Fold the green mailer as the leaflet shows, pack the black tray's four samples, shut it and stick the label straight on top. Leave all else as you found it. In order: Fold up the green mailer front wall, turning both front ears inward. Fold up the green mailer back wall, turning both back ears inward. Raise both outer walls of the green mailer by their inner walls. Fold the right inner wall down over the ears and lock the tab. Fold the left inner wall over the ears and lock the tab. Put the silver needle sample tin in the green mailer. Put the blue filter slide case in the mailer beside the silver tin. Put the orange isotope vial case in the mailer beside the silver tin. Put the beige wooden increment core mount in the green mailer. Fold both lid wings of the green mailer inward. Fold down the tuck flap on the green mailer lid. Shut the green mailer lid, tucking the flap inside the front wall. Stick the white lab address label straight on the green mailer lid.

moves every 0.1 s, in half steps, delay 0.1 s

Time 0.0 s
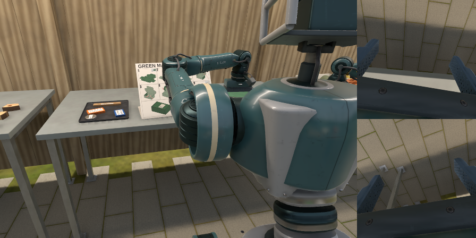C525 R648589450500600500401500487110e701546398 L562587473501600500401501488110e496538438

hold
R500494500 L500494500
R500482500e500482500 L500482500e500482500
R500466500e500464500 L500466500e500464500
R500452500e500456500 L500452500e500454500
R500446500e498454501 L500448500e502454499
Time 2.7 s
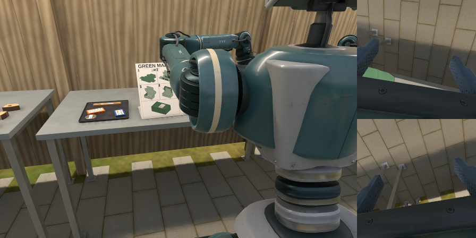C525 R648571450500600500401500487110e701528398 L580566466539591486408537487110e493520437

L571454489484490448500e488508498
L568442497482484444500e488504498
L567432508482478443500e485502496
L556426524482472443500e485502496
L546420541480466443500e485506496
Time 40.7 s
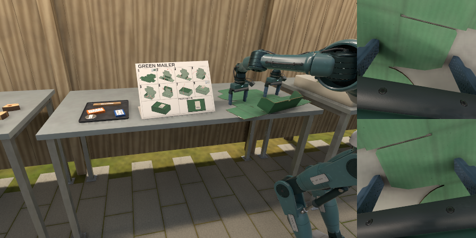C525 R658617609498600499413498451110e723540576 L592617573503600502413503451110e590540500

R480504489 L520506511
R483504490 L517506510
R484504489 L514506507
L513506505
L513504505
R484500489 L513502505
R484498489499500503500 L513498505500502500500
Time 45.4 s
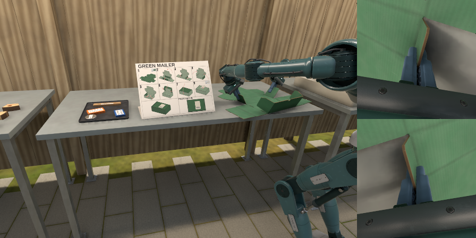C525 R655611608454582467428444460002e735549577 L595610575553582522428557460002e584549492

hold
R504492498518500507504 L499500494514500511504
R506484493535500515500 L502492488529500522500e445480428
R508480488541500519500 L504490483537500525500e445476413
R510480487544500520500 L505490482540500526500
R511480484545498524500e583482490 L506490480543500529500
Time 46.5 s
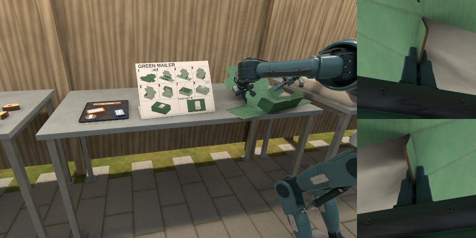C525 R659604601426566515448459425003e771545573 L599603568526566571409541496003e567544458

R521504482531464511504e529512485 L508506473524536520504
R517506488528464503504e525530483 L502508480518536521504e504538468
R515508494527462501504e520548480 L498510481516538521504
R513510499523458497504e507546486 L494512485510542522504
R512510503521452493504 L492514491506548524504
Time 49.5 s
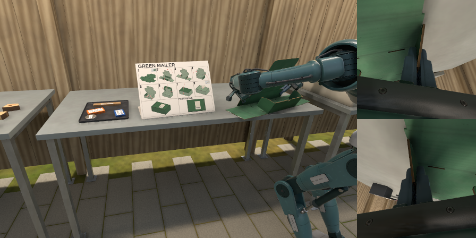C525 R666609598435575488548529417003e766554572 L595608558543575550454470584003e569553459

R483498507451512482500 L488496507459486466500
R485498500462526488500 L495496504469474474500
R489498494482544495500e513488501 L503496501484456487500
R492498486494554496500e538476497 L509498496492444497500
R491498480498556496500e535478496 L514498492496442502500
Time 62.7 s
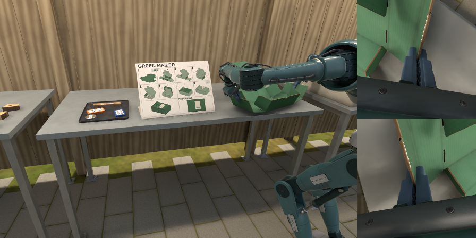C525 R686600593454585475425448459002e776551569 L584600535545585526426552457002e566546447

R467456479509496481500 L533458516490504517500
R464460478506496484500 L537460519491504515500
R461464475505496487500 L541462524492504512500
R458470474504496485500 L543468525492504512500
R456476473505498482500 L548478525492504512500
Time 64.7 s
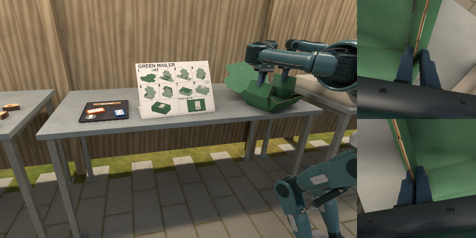C525 R661584578496600499413496450002e739539579 L613583552495600498413495451011e577532485

R523500514490500513500 L460508478513500475500
R527504517489500514500 L461510480515500474500
R532508519487500516500 L460514478513502475500e472514429
R537510521486500519500 L458514474514502477500e478516433
R541512524487500521500 L458514473512500477500e481520430
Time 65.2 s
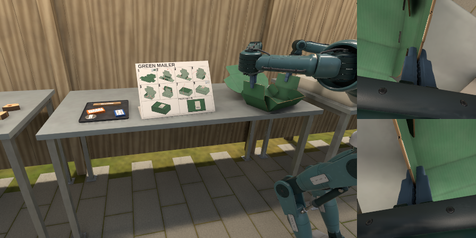C525 R669585583482598491415480451002e755543577 L601584545517598509415519452002e569537467

R538516523488500518500 L461514475511500480500
R524514516491500510500 L477508486506502489500
hold
L498500501500502500500
hold
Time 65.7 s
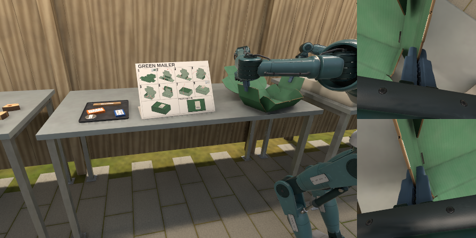C525 R675587587471594484418467453002e763545575 L595586541528595516418532453002e567539459

L500500500
L502500499500502500522
hold
hold
hold
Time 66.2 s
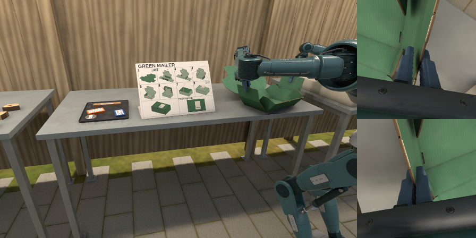C525 R675587587471595484418467453002e763545575 L595586541528595516418532454020e567539458

L496494500500500500512
L485462496
L476438495501502497508
L479450516497512497500
L485482541491524500500
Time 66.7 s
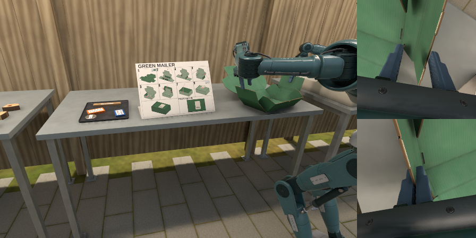C525 R675587587471595484418467453002e763545575 L591577541530594516417533455041e567536460

L494510566488532503500
L497528578485536505503
L499532579485536505500
L499530572486532504500
L497520549493522503500
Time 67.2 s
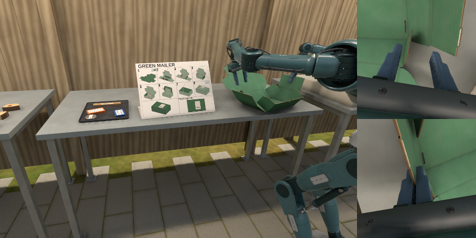C525 R675587587472595484418467453002e763545575 L590581557530595496407528476044e577536485

L500508520
L499502503501502502500
L498502501
hold
R500500500500500500504 L501502502500500500497
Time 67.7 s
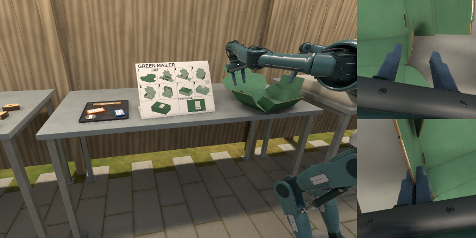C525 R675587587472595484418467453002e763545575 L590583564528595490405526485044e585536495

L507518506497496497500
L515542513492494491497
L518554516491492489500
L517552514491492489495
L517544508
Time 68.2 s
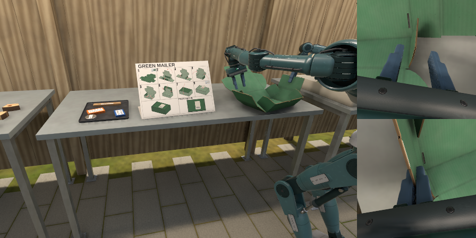C525 R675587587472595484418467453002e763545575 L593592566535593486407532479035e592541502

L516540502499498498495
L514536496e492514492
R500500500500500500522 L513534494500500500495e493510494
L509522496
L504510498500500500495
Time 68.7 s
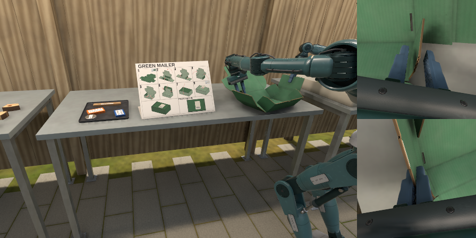C525 R675587587472595484418467453010e763545575 L597603566537592485408533477024e592545501

hold
L500500500500500500495
hold
L500500500500500500495
hold
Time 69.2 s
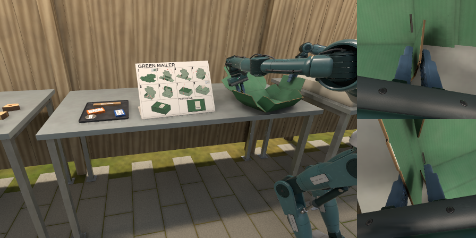C525 R675587587472595484418467453024e763545575 L597603566537592485408533477010e592545501

L500500500500500500497
hold
R500500500500500500510 L499500498500500500497
R515478504 L500500496501502502500
R538446512499500503522 L504500489501506506500
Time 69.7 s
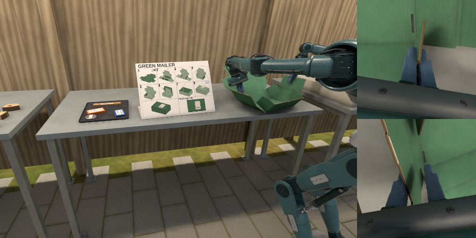C525 R676587587472595484418467453030e764545575 L597603566537592485409533477002e591545501

R548438514502488499500 L507500486501508508504
R545450509507472495518 L507500486501508508500
R538472503514456492500e504478500 L504500489
R537486499519440488519e503476501
R533494496522432486500e493486503
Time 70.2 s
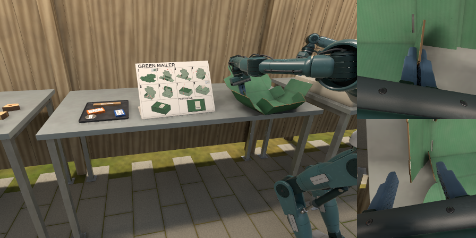C525 R687574589479597485432474432065e769538574 L598603563531594485406528482002e587545497

R531496495522432486519e496492502
R532500497521434484500e498492501
R533502496523432483516e508490499
R536514487518428490500 L500500500
R541526478509424496512
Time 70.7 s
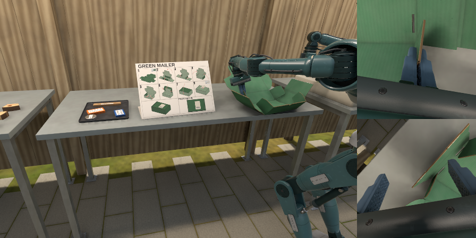C525 R695574588498600497480497402097e769536574 L598603563531594484406529482002e587545497

R540540472504422498500
R538550466499420498500
R522562471499442498500
R503574477500472500500
R488554483 L504500500500492509500
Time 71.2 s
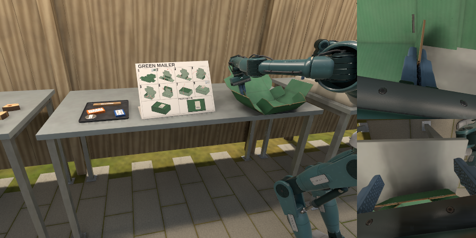C525 R705588580500600500548500412109e779542569 L598603563531594485406529482002e587546497

R483520486 L511500500498478520500
R480500489500500500500e482498508 L515500500498472525500
R478498490e480496509 L517500499498470525500
R478498490e480500509 L518502501498470525500
R479498487e480502509 L517504499500470526500
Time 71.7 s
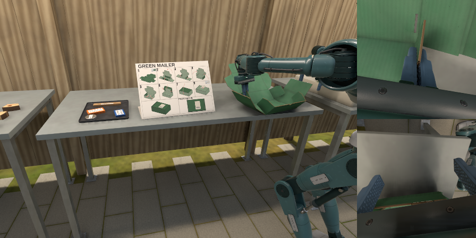C525 R700592576500600500550500413109e775543571 L602602563515598488408509461002e585542495

R479496487e480500509 L517504499504470524500
R477496488 L517506499508470523500
R477496488 L515508500508470523500
R477496486 L516510497510470522500
R472496486 L515512494518478521500
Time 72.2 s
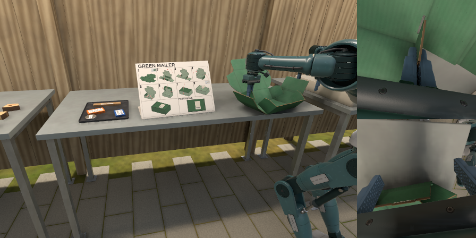C525 R694591573500600500549500413109e769543574 L606602563492600494423490437003e585539496

R467496484 L513514490527488517500
R465496480 L510518489531496515500
R464496478 L510522487532500514500
R463496481 L509524485533502516500e478506468
R463496481 L509526485532502514500e486510478
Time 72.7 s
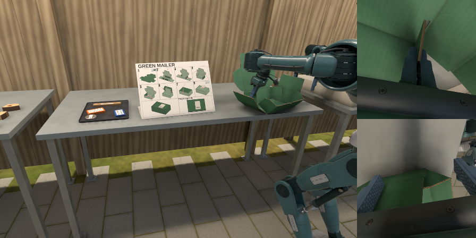C525 R685590568500600500549500413109e758544576 L609604560472594521430495429003e580539489

R472498486 L507526491523500508500
L503528497
L500530500
L498528501498502496500
L496524500
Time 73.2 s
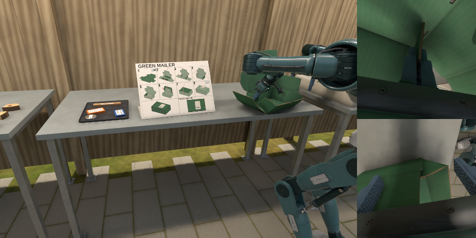C525 R681589565500600501549500413109e755544577 L610607558465587534430501428003e579541487

L496520500
hold
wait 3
R497502503
hold
hold
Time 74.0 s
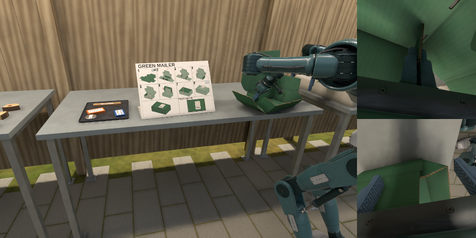C525 R681589565500600501549501413109e755544577 L611608558466587535430501429002e579541487

R496492491507500506500 L496524500495500498490
R493482479515500509500 L496528500
R489482474520498511500
R485490476521498513500
R478502479523500514500
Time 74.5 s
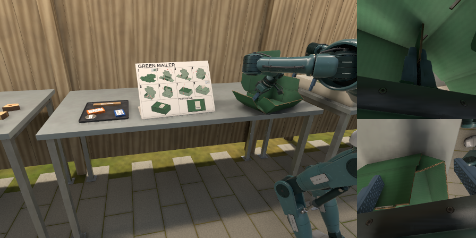C525 R679586561493599513549515414109e754543577 L611608558466588534430501428002e579542487

R471512482526500515500
R468518481526498515500 L496528500497502499500
R471520482526498515500e463510501
R472522486523500514500e462514499
R472526486520500511500e462520499
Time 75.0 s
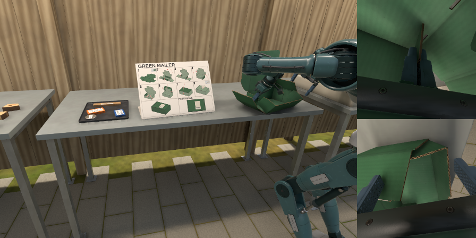C525 R672589555479590537545543422109e745546578 L611608558466588534430501428002e579542487

R476526489511498506500e469514498
R476524495e477514497
R477518508e488508498
R477512518
R481508526
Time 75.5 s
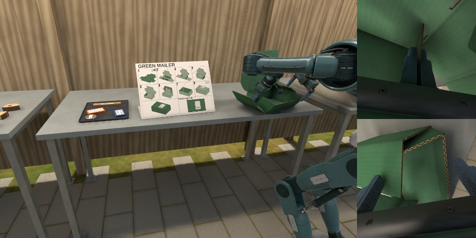C525 R666594554475586544543551425109e739549577 L611608558466588534430501428002e579542487

R481508528
R481508528
R480506528 L496528500
R480506530
R480508528
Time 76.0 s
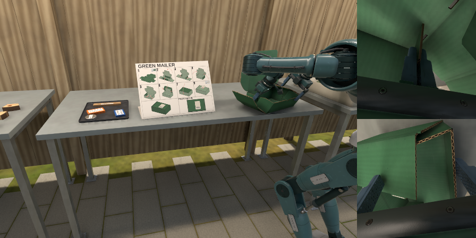C525 R662595560475586544543551425109e739549577 L610608558466587535430501428002e579542487

R480510524494500496500
R480512520488500492500
R480516513477500488500
R482520508469500485500
R485522505467500484500
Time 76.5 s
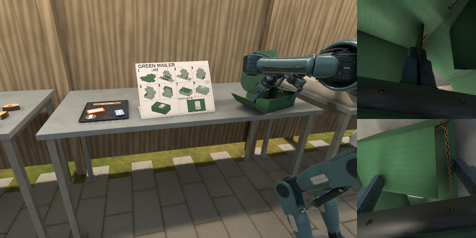C525 R658597564480591536546541421110e737548577 L610608558466587535430501428002e579542487

R487522506468502481500
R495524509468502481500
R503526512469500485500
R513530516476500489500
R521532519485502491500
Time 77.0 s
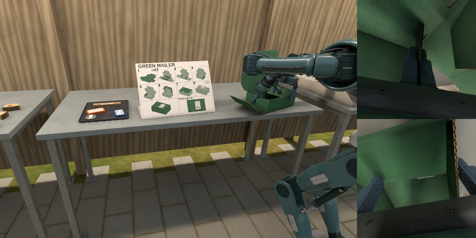C525 R657603565497600505550506414109e733551576 L610608558466587535430501428002e579542487

R529530522
R531528521
R520518515499500498500
hold
hold
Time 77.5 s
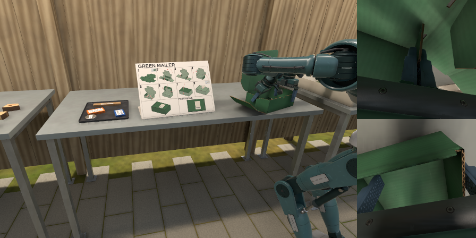C525 R662608569499600500551501414109e738553576 L610608558466587535430501428002e579542487

hold
hold
hold
hold
R513506494493516488489 L497532499
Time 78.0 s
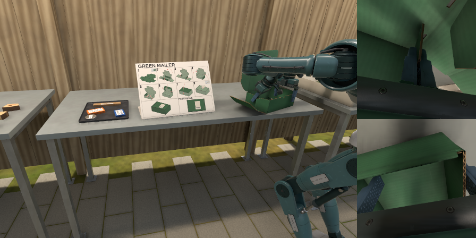C525 R662608569499600500551501414109e738553576 L610608558466587535430501428002e579542487

R518504486488526477477 L497536499
R520506485485530471500
R520508485485532471476
R520508485487530475500e480500498
R516508487490526476481
